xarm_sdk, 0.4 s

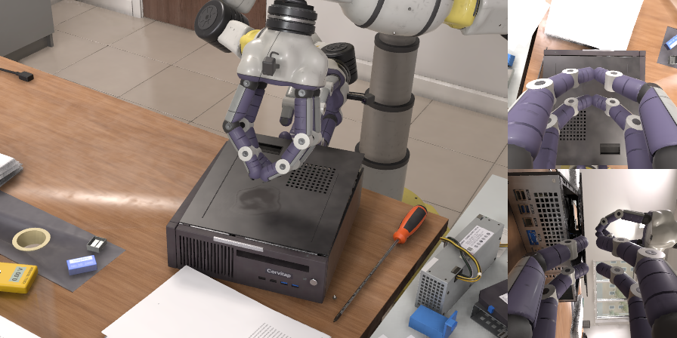R 781 190 138, 95 33 2, -2 -1 100, 14, tips 30 -20 234, 29 20 234, -29 20 234, -29 -20 235. L 997 266 186, 39 13 -91, 32 -95 0, 0, tips 30 13 231, 29 -7 231, -29 -10 231, -29 9 231. Camera 1924 924 930, -67 -50 -55, -61 79 2
right.set_servo_cartesian([780.8, 190.5, 138.4, 88.7, -0.4, 109.0])
right.set_gripper_position(57)
right.move_thumb(29.6, -19.5, 234.4)
right.move_index(29.5, 19.7, 234.2)
right.move_middle(-29.5, 19.6, 234.1)
right.move_ring(-29.5, -20.0, 234.6)
left.set_servo_cartesian([996.7, 266.0, 185.8, 179.9, -24.2, 18.6])
left.set_gripper_position(0)
left.move_thumb(29.6, 12.5, 230.8)
left.move_index(29.5, -7.3, 231.2)
left.move_middle(-29.5, -10.4, 230.6)
left.move_ring(-29.5, 9.3, 230.7)

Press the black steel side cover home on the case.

right.set_servo_cartesian([783.7, 191.5, 154.2, 91.0, -0.3, 109.1])
right.set_gripper_position(59)
right.move_index(29.5, 20.1, 234.4)
right.move_middle(-29.5, 20.0, 234.3)
right.move_ring(-29.5, -15.1, 232.6)
left.set_servo_cartesian([996.6, 265.9, 185.9, 180.0, -24.2, 18.6])
left.set_gripper_position(23)
left.move_thumb(29.6, 18.4, 231.9)
left.move_index(29.5, -13.3, 233.2)
left.move_middle(-29.5, -15.8, 232.8)
left.move_ring(-29.5, 13.7, 232.9)
